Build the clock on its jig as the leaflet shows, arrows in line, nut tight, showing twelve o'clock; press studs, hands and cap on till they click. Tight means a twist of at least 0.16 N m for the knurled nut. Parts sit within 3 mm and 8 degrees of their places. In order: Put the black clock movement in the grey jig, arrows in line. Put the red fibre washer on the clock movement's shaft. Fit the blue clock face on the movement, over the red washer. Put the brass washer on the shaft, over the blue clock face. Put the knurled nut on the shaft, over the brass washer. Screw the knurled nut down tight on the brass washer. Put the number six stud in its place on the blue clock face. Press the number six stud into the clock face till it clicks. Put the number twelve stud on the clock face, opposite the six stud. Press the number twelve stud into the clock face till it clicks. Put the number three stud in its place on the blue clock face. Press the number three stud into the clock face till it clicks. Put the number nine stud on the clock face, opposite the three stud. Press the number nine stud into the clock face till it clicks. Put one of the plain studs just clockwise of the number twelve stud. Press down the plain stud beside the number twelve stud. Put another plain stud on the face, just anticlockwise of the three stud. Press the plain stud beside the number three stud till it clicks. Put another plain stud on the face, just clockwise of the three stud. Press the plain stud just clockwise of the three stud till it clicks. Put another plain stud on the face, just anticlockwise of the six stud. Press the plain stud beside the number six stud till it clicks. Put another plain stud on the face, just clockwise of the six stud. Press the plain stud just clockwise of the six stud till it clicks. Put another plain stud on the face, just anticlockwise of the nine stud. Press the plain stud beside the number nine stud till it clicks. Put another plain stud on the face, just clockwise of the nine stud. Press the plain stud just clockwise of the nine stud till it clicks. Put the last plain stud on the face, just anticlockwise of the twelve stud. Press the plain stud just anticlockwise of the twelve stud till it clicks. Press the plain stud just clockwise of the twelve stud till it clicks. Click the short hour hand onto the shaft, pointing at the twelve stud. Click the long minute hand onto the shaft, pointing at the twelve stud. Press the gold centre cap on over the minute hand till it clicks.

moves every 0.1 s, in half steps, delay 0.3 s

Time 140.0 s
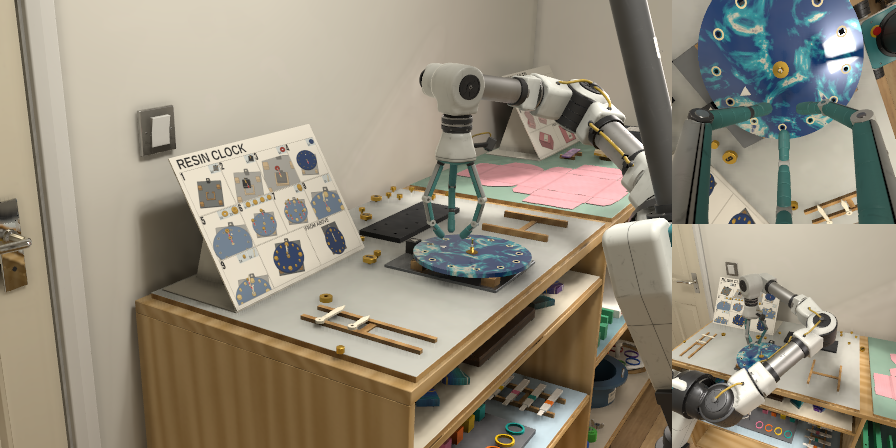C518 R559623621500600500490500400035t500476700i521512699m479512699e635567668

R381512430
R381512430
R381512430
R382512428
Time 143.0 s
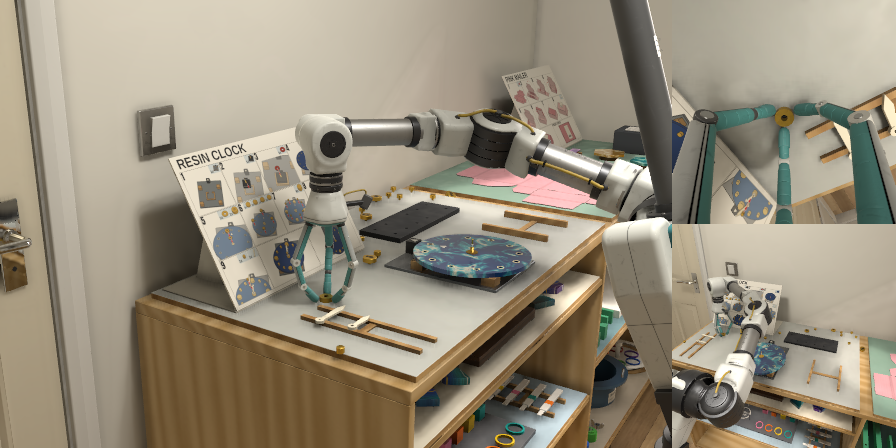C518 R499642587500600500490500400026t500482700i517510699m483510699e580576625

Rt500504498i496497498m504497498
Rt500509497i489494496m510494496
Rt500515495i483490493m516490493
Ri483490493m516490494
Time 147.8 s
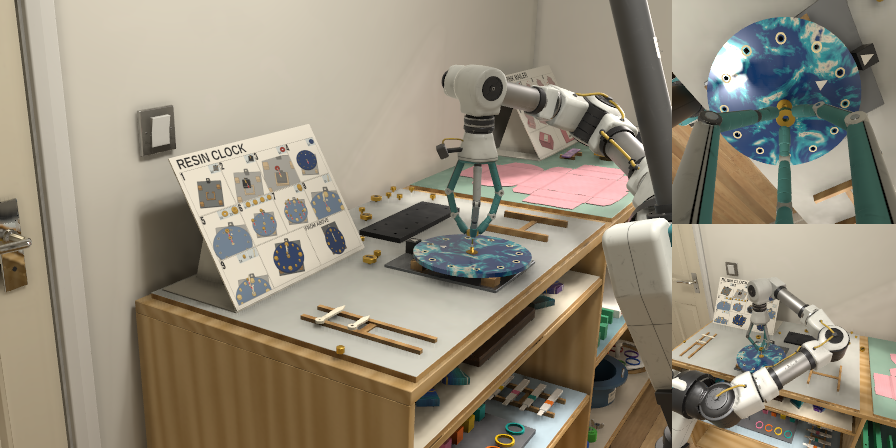C518 R573624629500600500503500600018t500487699i514509699m486509699e646576674

R499498497502362501500
R499498497502362501500e497518505
R501498498500362500500
R501498498501362498500e494522505
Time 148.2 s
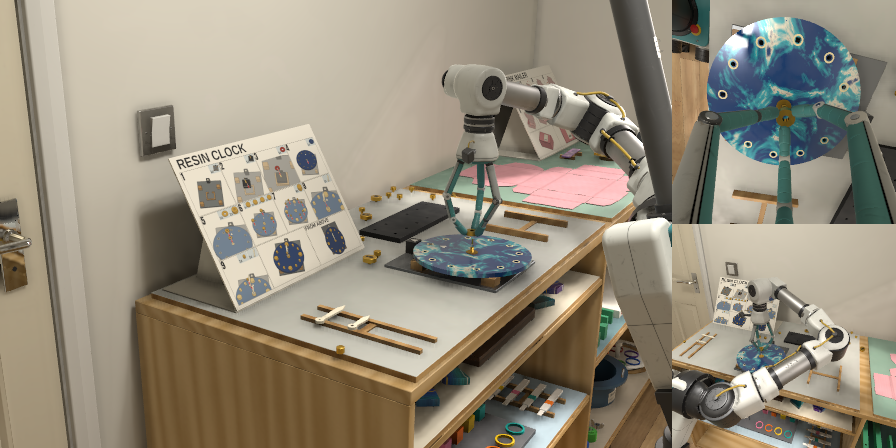C518 R573624629500600500432500573018t500487699i515509699m486509699e646575673

R501498496501384498500
R501498496501426498500
R501498496500464500500
hold
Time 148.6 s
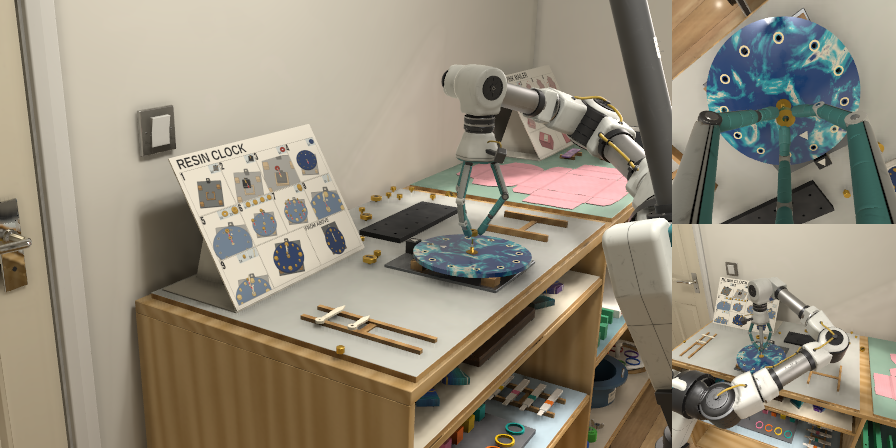C518 R574624629500600500400500505018t500487699i515509699m486509699e645578674

hold
R499496497
hold
hold
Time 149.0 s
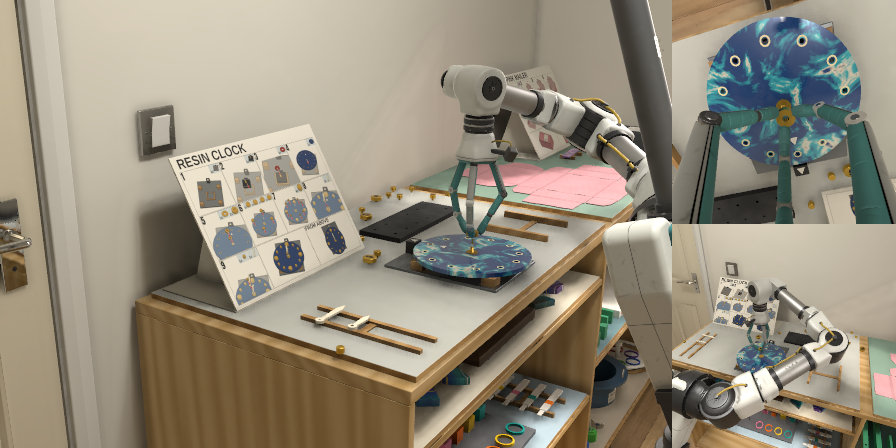C518 R574624629500600499402500482018t500487699i514509699m486509699e644579674

hold
R502504497
R506512499502500501500
R506522499
R504526498
R502530497t501511496i481490492
R499530497
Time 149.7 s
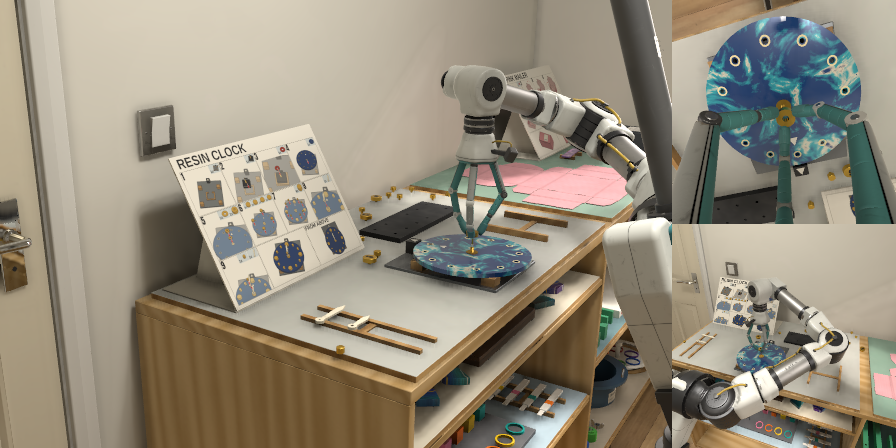C518 R574625629500600500402500482018t500487699i515509699m486509699e645579674

R501526498
R499518497
R499510497
hold
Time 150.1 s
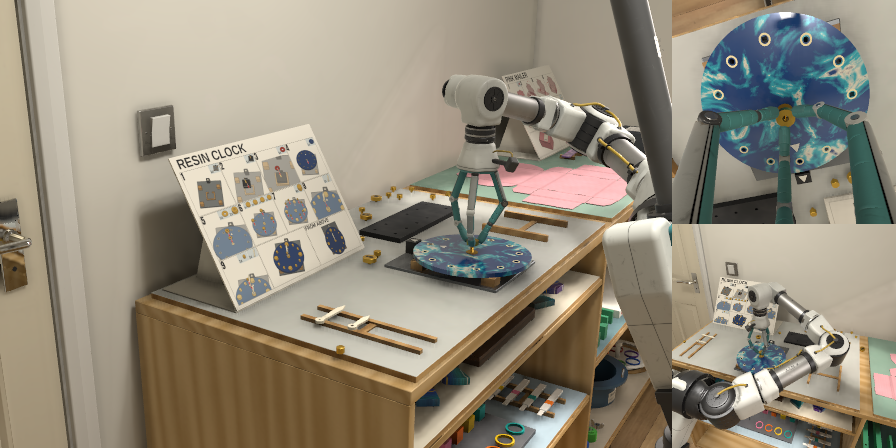C518 R574630629500600500402500482018t500487699i514509699m486509699e646582675

hold
hold
R501500496500544500500t501513496i479487491m520491493e507494500
R501500496500586500500i478487490m520491492
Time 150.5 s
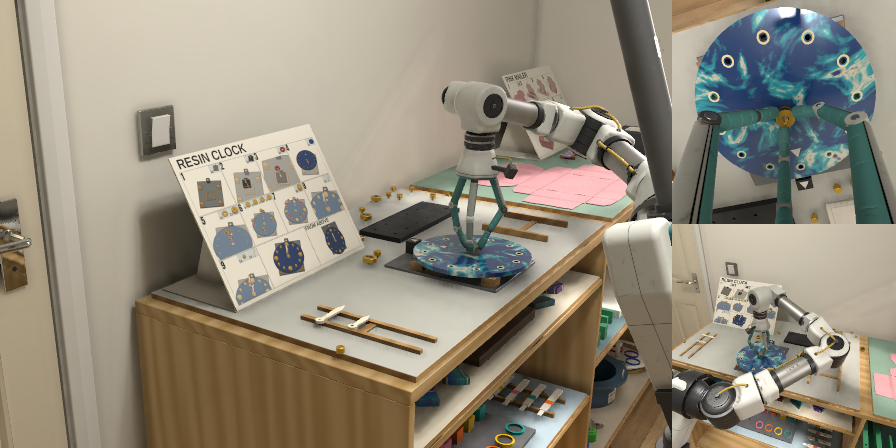C518 R574632629500600500402500482018t500486699i514509699m486509699e646583675

R502498497500620500500t501514495
R499498497500632500500m520490492e511484498
R499498497500636500500
R499498497500638500500
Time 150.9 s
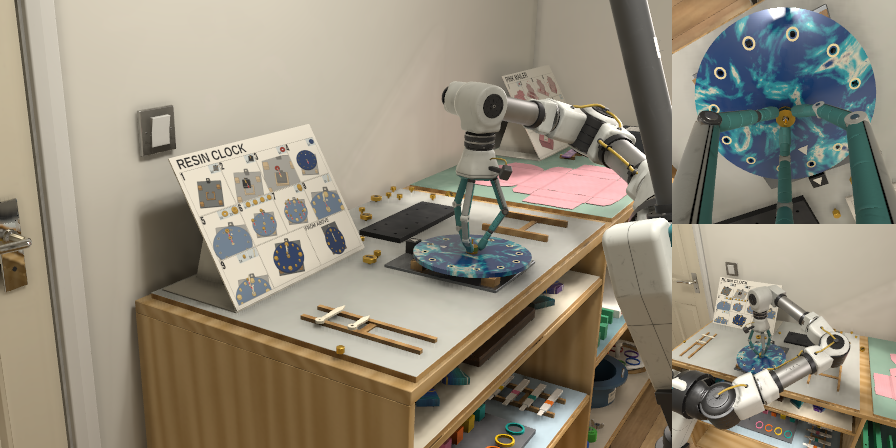C518 R574632629500600500400500508018t500487699i514508699m487509699e646582675

R499500497500638500500t501514496i476489491m518489493e514482497
R501500498500638500500
R501498498500638500500
R501500498500638500500e514484497
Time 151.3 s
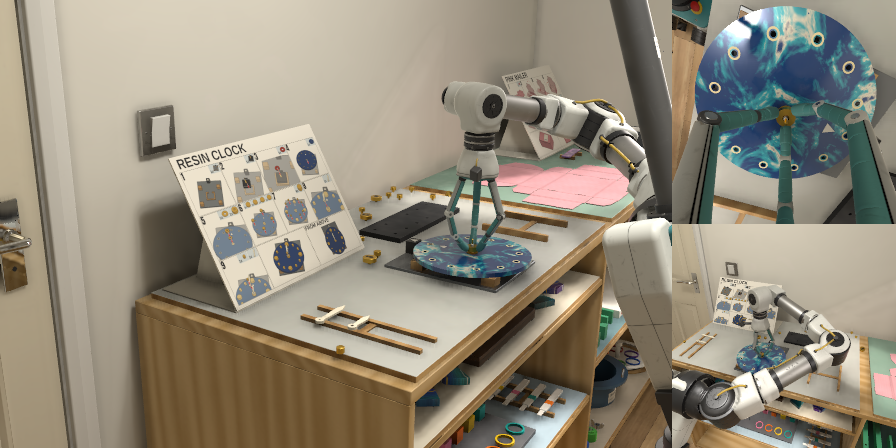C518 R574632629500600500433500575018t500487699i515507699m488510698e647579675

R500500500500638500500t501515495i475491490m516489493
R501500498500638500500
R503500499500638500500e511482495
R503500499500638500500
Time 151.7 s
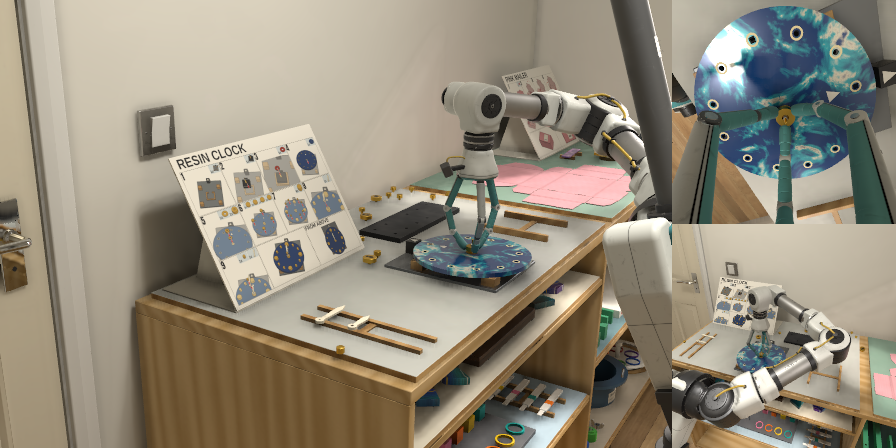C518 R574632629500600500504500600018t500486699i515507699m488509698e648576674

R503500499500638500500
R503500499500638500500
R504500501501638498500
R504500501501638498500
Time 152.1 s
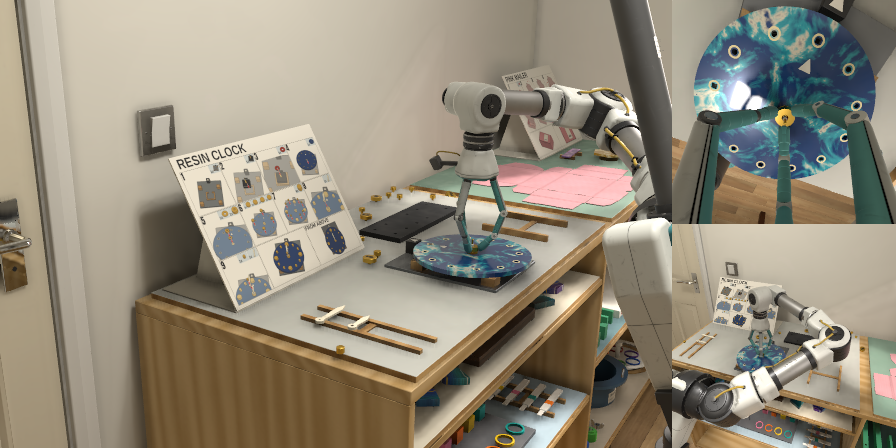C518 R574632629500600500573500569018t500486699i515508699m487508698e650572673

R506500499501638498500e512470489
R504500498500640500500
R504500498500638500500t501516495i477489490m518492493
R504500498500638500500e511476491
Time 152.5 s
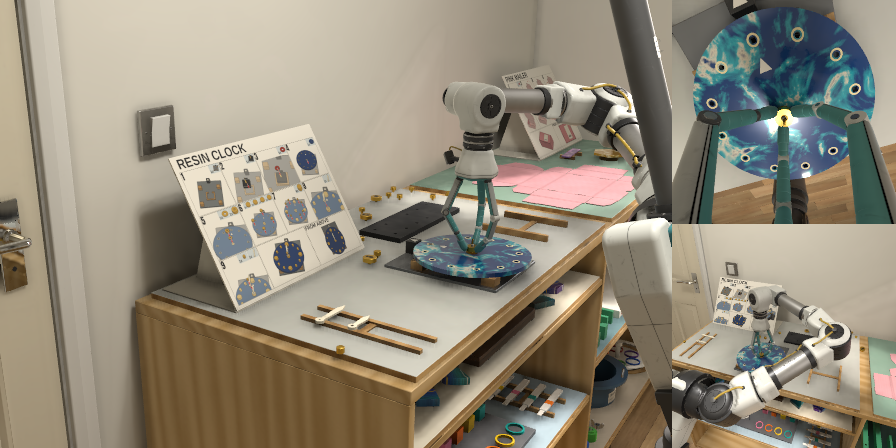C518 R574633629500600500600500498018t500485699i514508698m486507698e651570672

R504500498498638499500
R505500496498638499500t501515495i478488491m519492493e509472487
R505500496498638499500
R503500495501638498500
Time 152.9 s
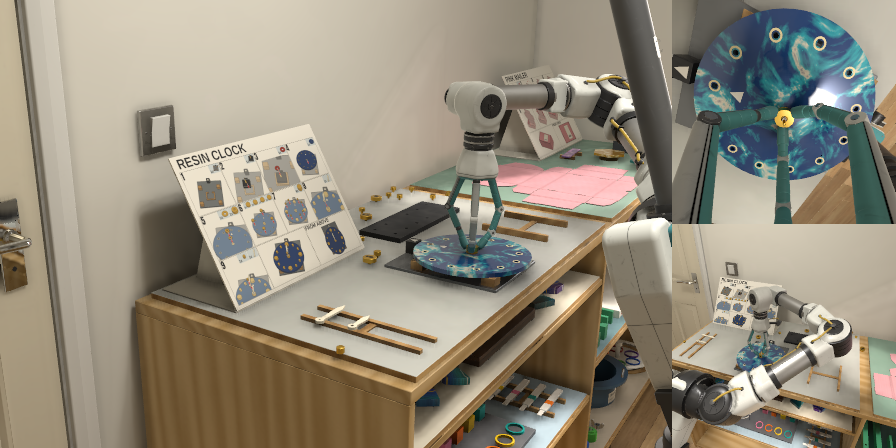C518 R574633629499600500570500429018t500486699i513509698m485507698e653565670

R503500495501638498500t501515495i479487491m520493493e503472485
R502500497498638499500
R502500497498638499500t501515495i480487491
R502500497500630500500e507474486
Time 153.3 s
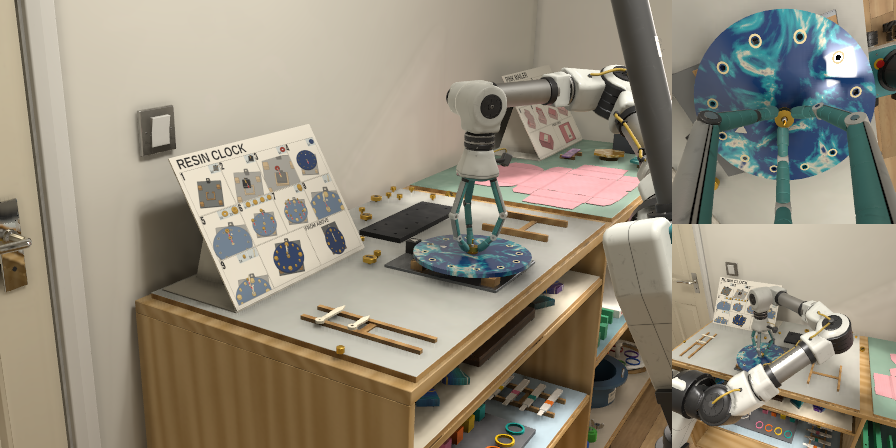C518 R574633629499600500500500400018t500486699i513509698m485507698e655560668

R502500497500594500500
R503498495500554500500
hold
R501500496
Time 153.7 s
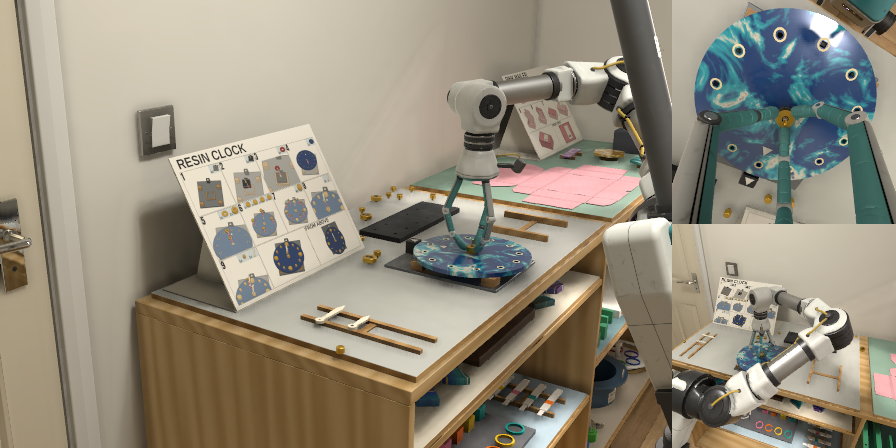C518 R574633630500600500432500427018t500486699i514508698m486509698e655555666

hold
hold
Rt500507498i489494496m510495497
Rt500501500i499500500m500500501
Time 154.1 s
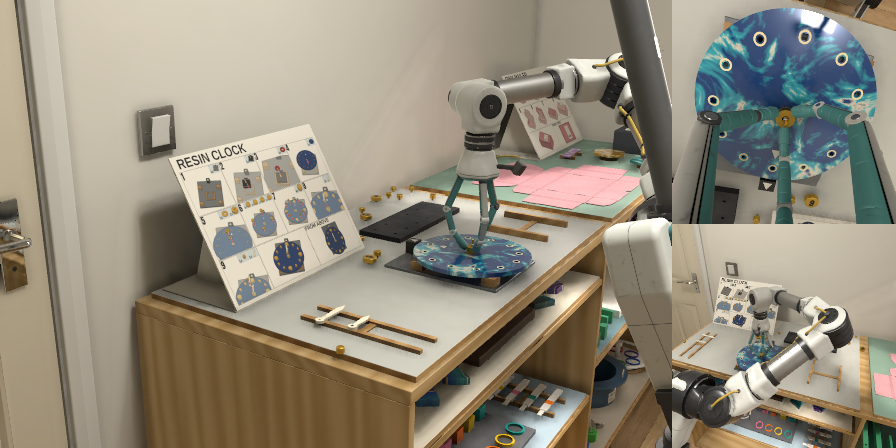C518 R574633629499600500421500438018t500486699i514508698m486509698e656553665

Rt500499500i501500500m499501500
Rt500498500i501501500m499501500
Rt500498500i501501500m499501500
Rt500498500i502501500m498501500
Rt500498500i502501500
Ri501500500
Rt500497500
Rt500497500i501500500
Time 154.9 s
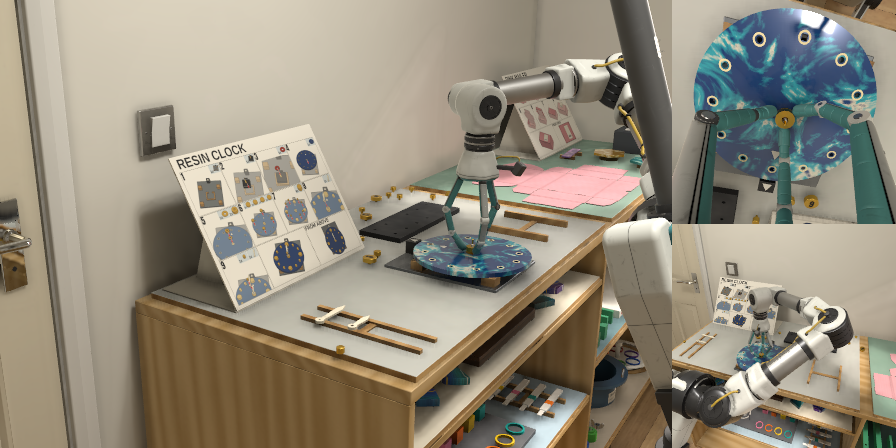C518 R574633629500600500421500438026t500482699i517510699m483511699e656553665

Rt500497500m499500500
Ri501501501
R501498498500476500500
R501498498500436500500
R501498498500396500500e497526515
R499498497500374500500
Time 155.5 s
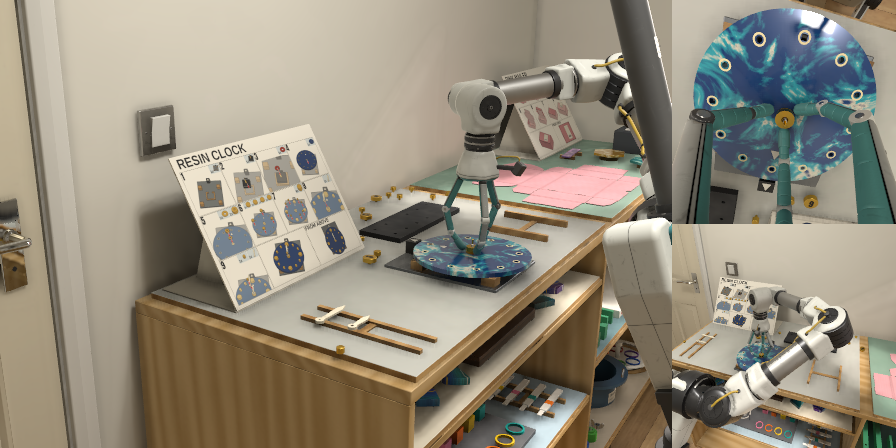C518 R574633629500600500422500438030t500478699i518511699m482511699e656553665

R499496497502366501500
R501498496502364501500
R499498497502362501500e494532515
R499498497503362499500
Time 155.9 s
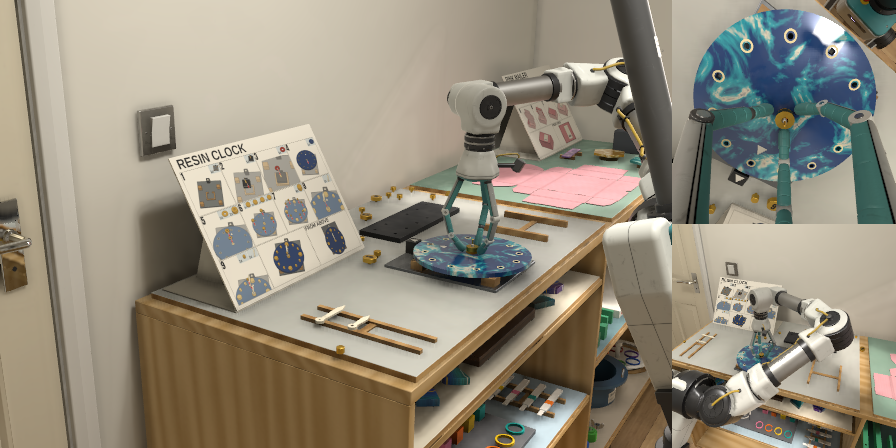C518 R574633629500600499457499410031t500478699i519511700m481511699e655556666

R499498497501362498500
R499498497501362498500
R501498498500362500500e495532514
R501498496500362500500
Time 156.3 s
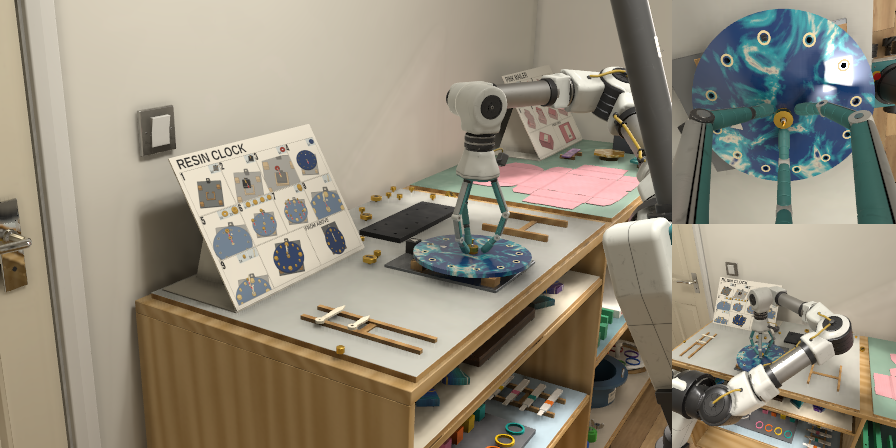C518 R574633629500600499532500405031t500478699i519511700m481511699e654561669

R501496496500362500500
R501498496500362500500e494530513
R499498497500362500500
R501498498500364500500e496526509
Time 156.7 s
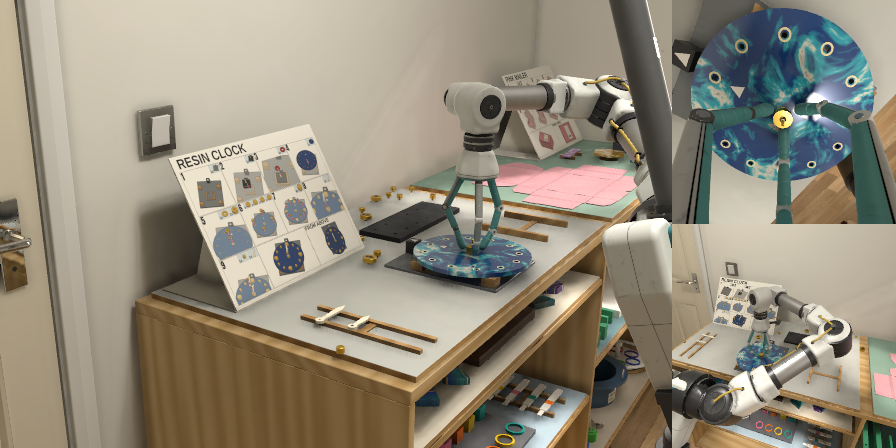C518 R574633629500600500589500454031t500478699i519511700m481511699e652566671

R499498497502364501500
R498498499502362501500e497522508
R501498498500362500500
R501496496500362500500
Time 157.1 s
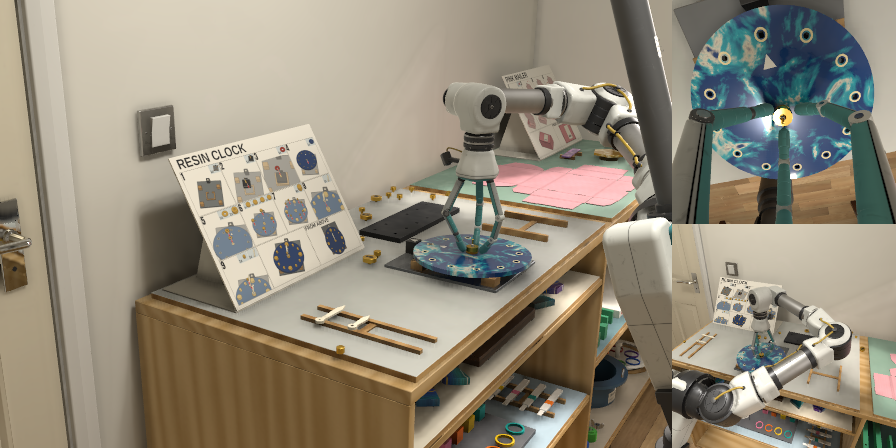C518 R574633629501600500596500529031t500478699i519511700m481511699e651570672

R502498497500362500500e497526508
R499498497500362500500
R499498497500362500500
R499498497500362500500e497526508
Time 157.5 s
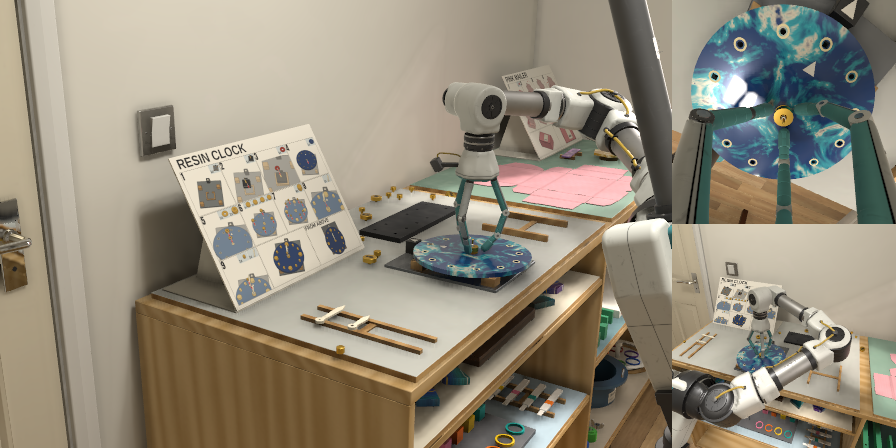C518 R574633629500600500548500588031t500478699i519511700m481511699e650573673

R499498497500362500500
R501496498502362501500
R502498497502362501500e498524506
R499498497503362499500
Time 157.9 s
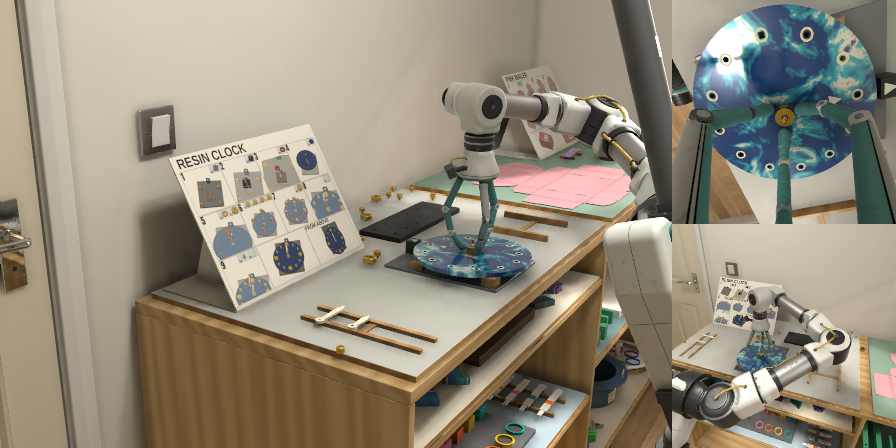C518 R574633629500600500473500596031t500478699i519511700m481511699e648577674

R499498497501362498500
R499498497501362498500e497520505
R499498497500386500500
R501498496500428500500
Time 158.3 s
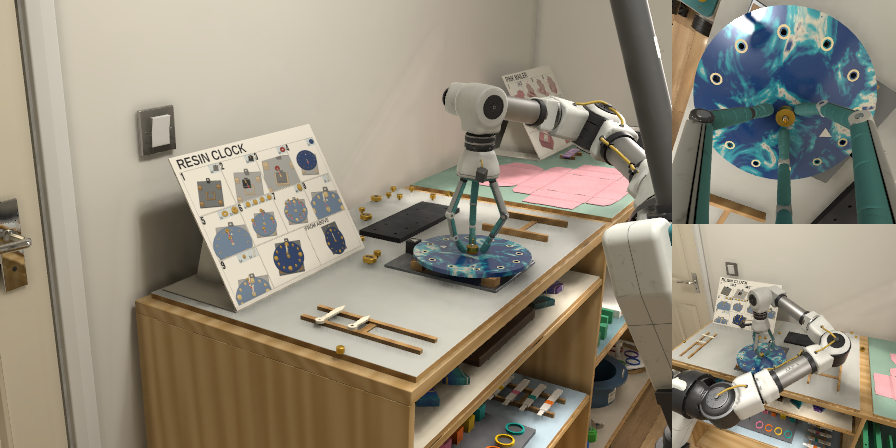C518 R574633629499600500414499550031t500478699i519511700m481511699e647580675

R501498496500466500500
hold
hold
hold
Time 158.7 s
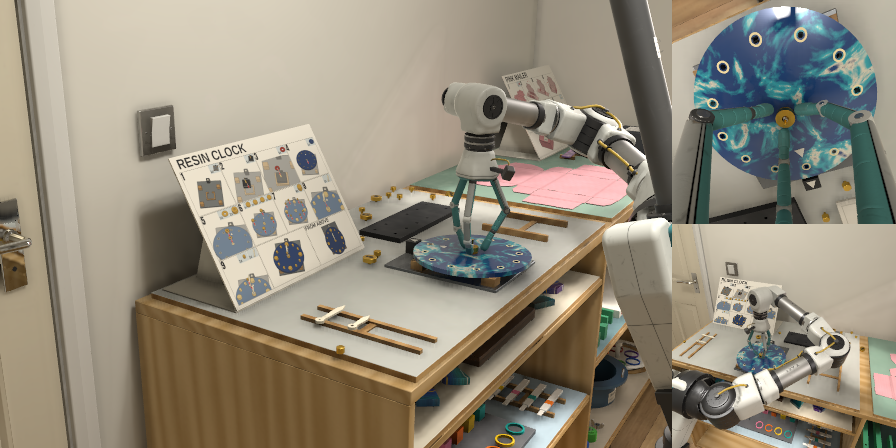C518 R574633629500600500401500487031t500478699i519511700m481511699e646583676

R499494497t500502500i498498500m502499500
R497492498t500504500i496497500m503498500
Rt500504500i496497500m503498500
R498496496500506500500t500504500i496498500m503498500
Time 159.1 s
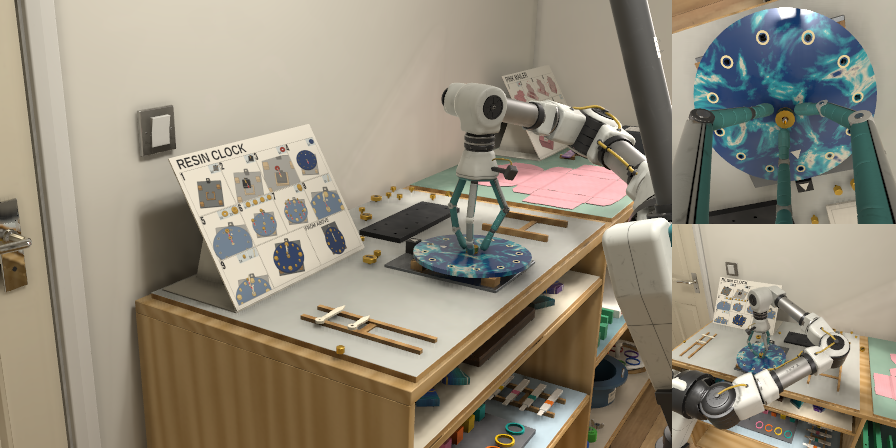C518 R574633629500600500402500482031t500478699i519511700m481511699e646583676

R499498497500542500500t500504500i499500499m503498500
R499498497500584500500t500500501m503498500
R499498497501618498500t500502499i495498498m503498499e508486498
R499498497500632500500t500509497i488493496m509493496
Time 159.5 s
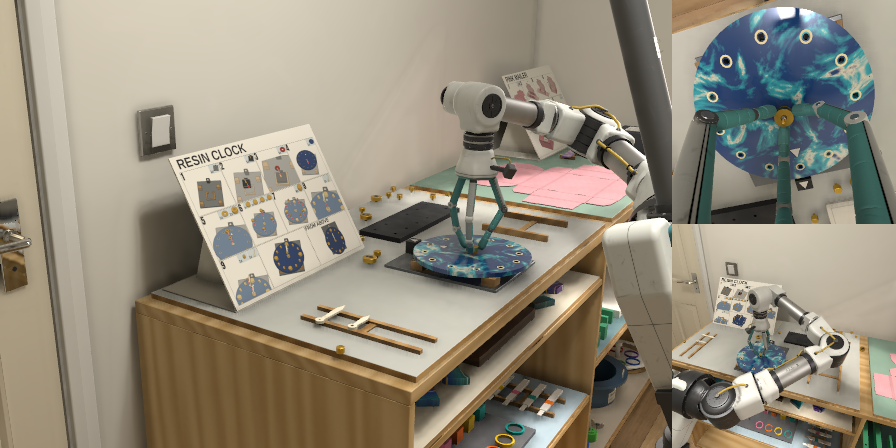C518 R574632629500600500401500484022t500483699i516509700m485509699e646583675

R501498496500636500500t500514495i483490494m514490494
R501498496500638500500t500512496i485492495m513492495e512480496
R499496497500638500500
R499496497500638500500
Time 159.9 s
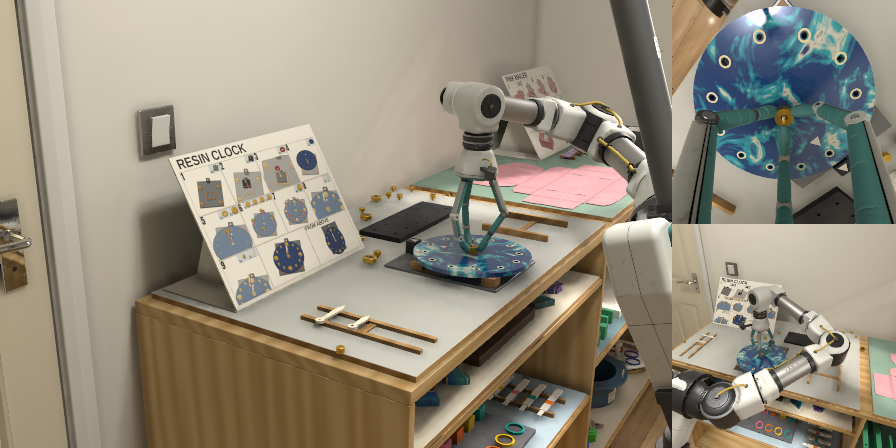C518 R574632629500600500410500544020t500484699i514508699m486508699e646581675

R499496497500638500500i485491495
R501498498500638500500e514484497
R499496497500638500500
R501498498500638500500
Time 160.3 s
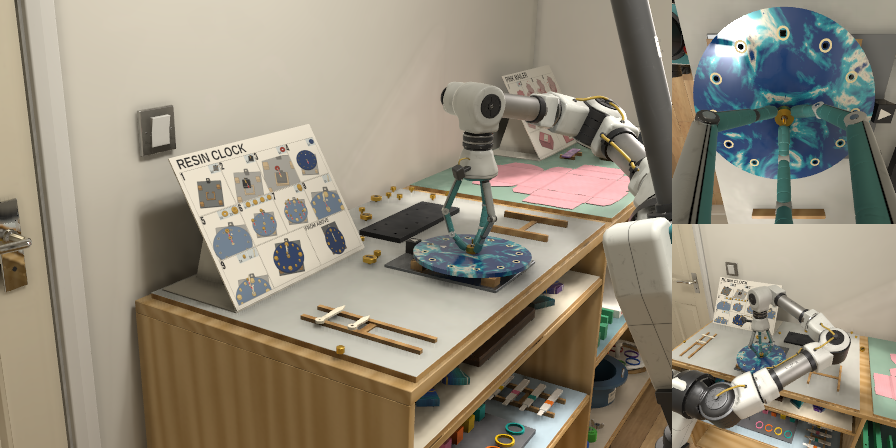C518 R574633629500600500467500594019t500484699i514508699m487508699e647577674

R501498498500638500500e513478495
R501498498500638500500
R501498498500638500500
R499498497500638500500
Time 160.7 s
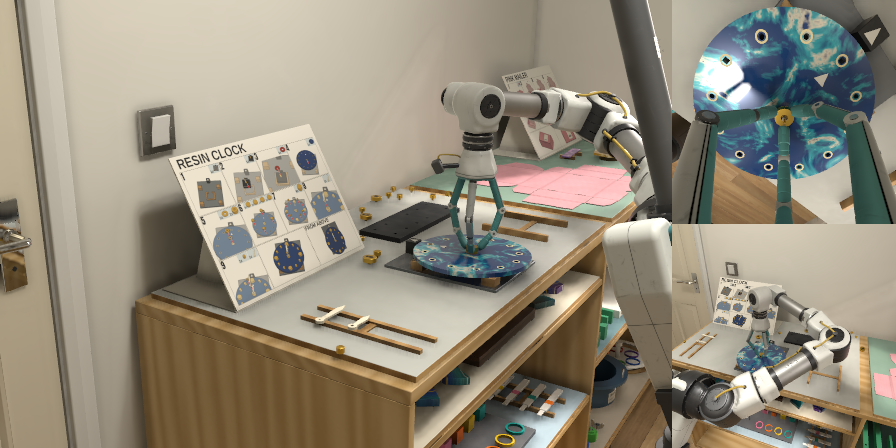C518 R574633629500600499542500591019t500484699i514508699m487508699e649574674

R499498497500638500500e512480494
R501498498500638500500
R501496498500638500500
R501498498500638500500e511476491
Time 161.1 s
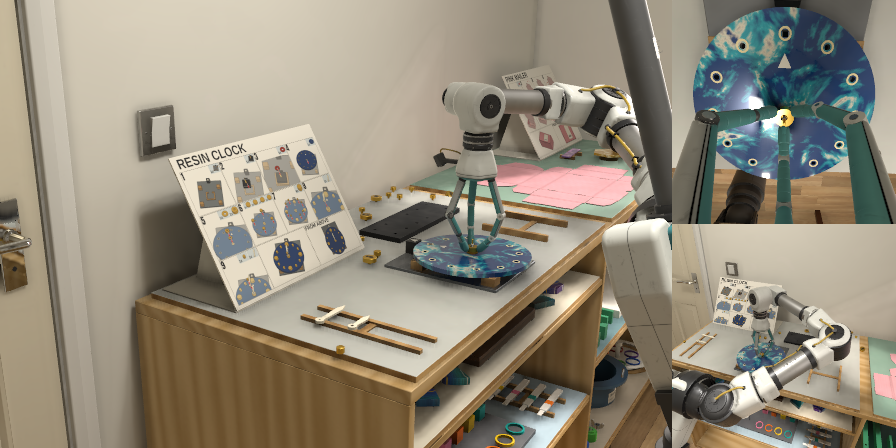C518 R574633629500600499593500536019t500484699i514508699m486508699e650571672

R501498498500638500500
R501498498500638500500t500512496i484490494m515492495
R502498497500638500500t500514495i482488492m517490493e510476490
R501498498500638500500t500512496i484489494m515492495
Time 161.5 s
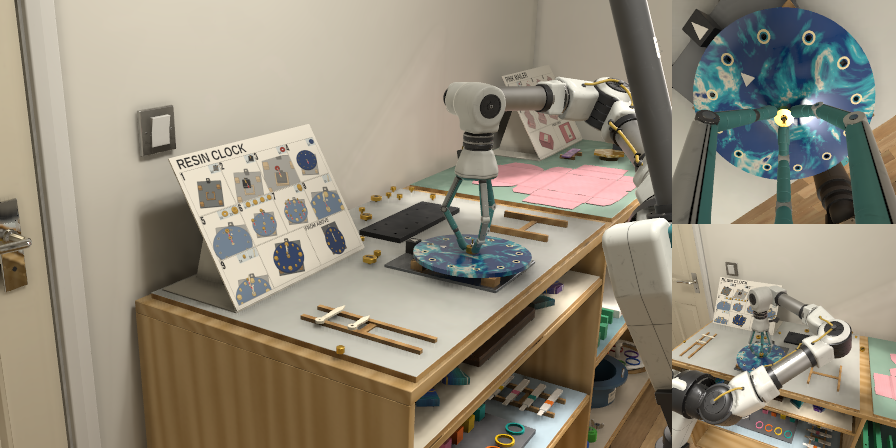C518 R573633629500600499592500460019t500484699i514508699m486507699e652567671

R502498497500638500500t500514495i482488492m517490493
R502498497500638500500t500515494i480487491m519490492e508476488
R502498497500638500500
R502496497500638500500t500510497i486490494m513493495e509470484
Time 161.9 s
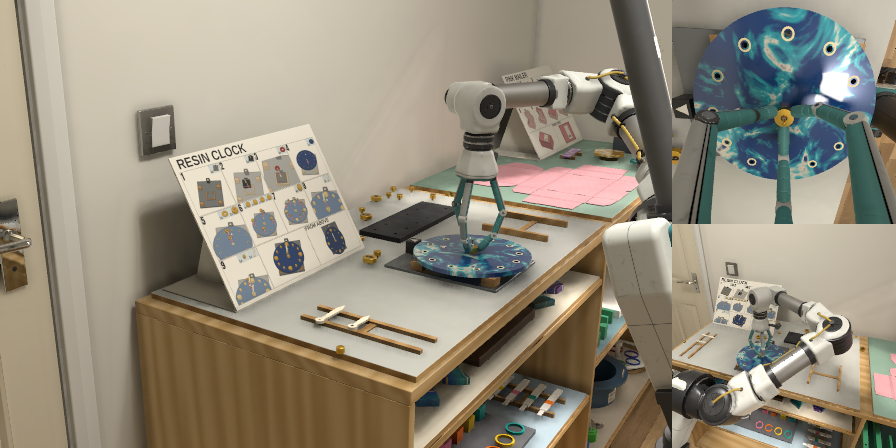C518 R574633629500600500538500408019t500484699i513508699m486507699e653562669

R499496497500638500500t500512497i484489494m515492495
R501498498500630500500t500513496i482488493m517491494
R499498497500594500500t500515495i480487491m519489492
R502498497500554500500t500513496i483489493m515491494
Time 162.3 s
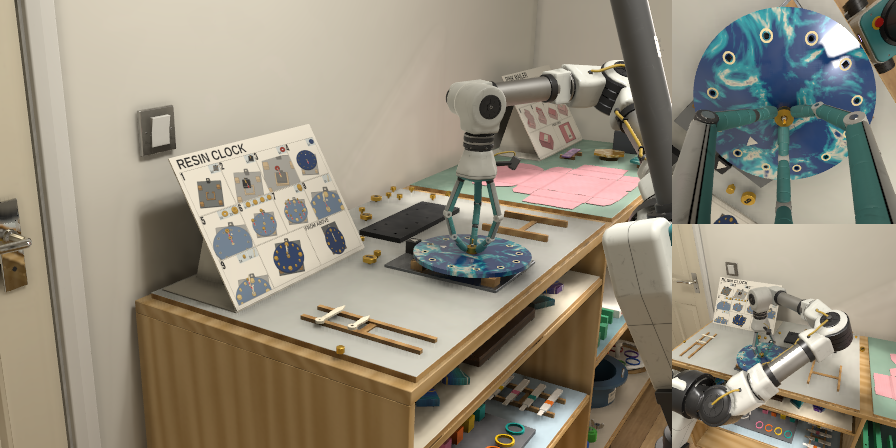C518 R574633629500600500463500407019t500484698i513508699m486507699e655557667

Rt500510497i485490494m512493495
hold
hold
Rt500512496i484489493m515492494
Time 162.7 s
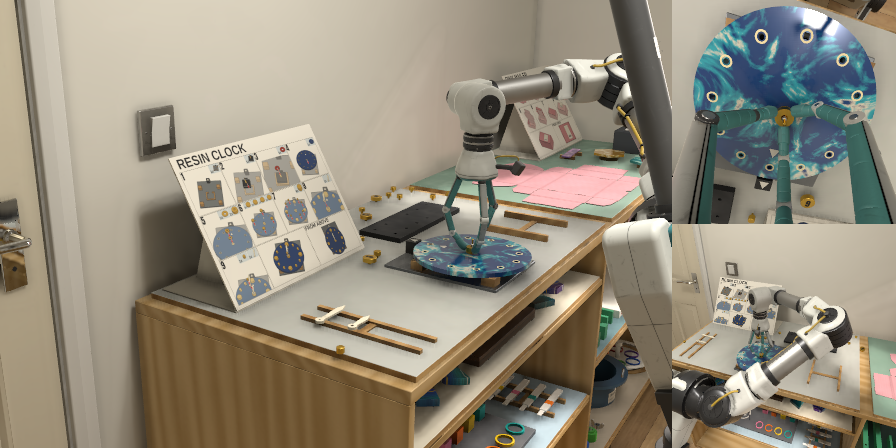C518 R574633629500600500423500437019t500484699i514508699m487507699e655554665

Rt500506498i492494497m508496497
Rt500499500i500500501m500500501
Ri501500500m499500500
Rt500498500i501501500m499501500
R499498497t500498500i502501499m499501499
Rt500497500i502501500m498501500
Rt500499500i502501500m498501500
Rt500499500i502501500
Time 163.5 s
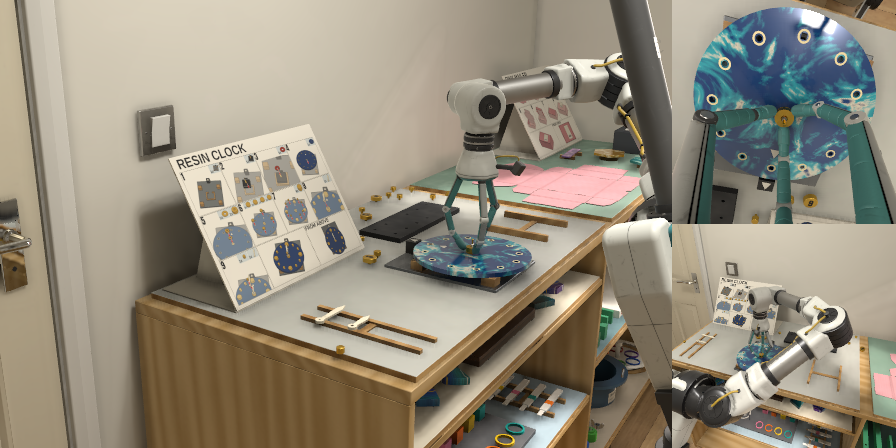C518 R574633629500600500422500438023t500482699i515509699m484509699e655553665

Rt500499500i502501500
Rm499501500
R499498497500476500500e502504504
R499498497500436500500t500499500
R499498497500398500500
R501498498500374500500
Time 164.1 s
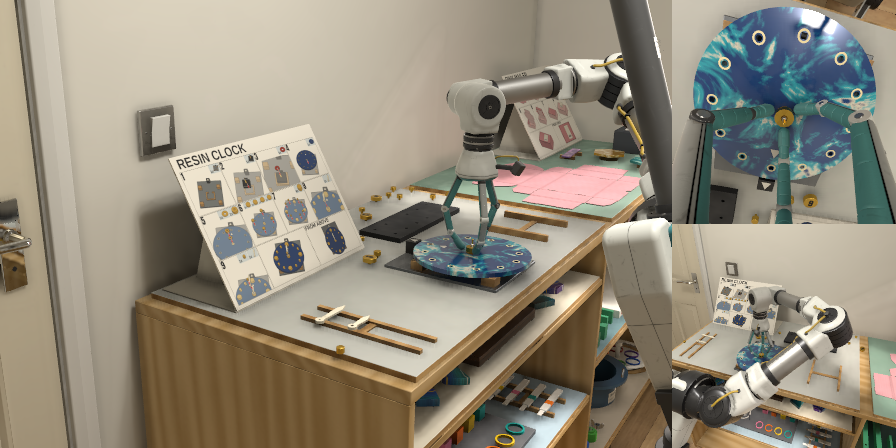C518 R574633629500600500422500438029t500479699i518510699m482511699e655553665

R501498498500366500500e496536519
R502496497502364501500
R501496496502362501500
R499498497502362501500e493532514
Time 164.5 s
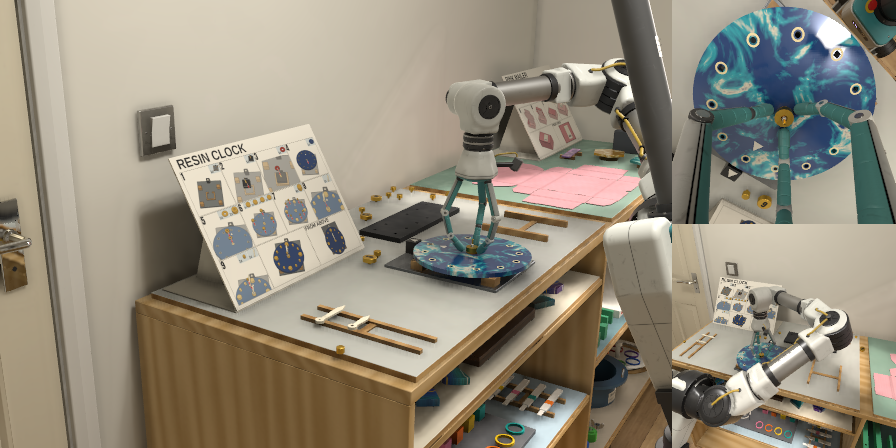C518 R574633629500600500465500406030t500478699i519510699m481511699e654556666

R499498497501362498500
R499498497501362498500
R499498497500362500500e495530514
R499498497500362500500
